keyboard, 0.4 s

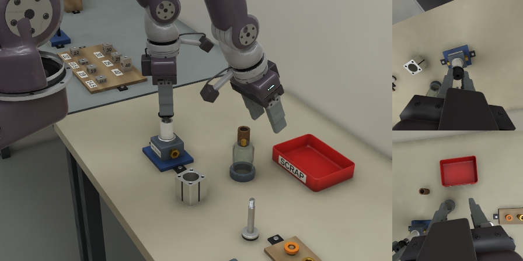R 137 578 1019, 32 92 23, 58 0 -81, 53. L -65 608 1125, 2 100 1, -4 -1 100, 23. Base. Camera 1587, 0 51 86, 100 0 0

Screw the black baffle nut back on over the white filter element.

L> f5 e12 x23
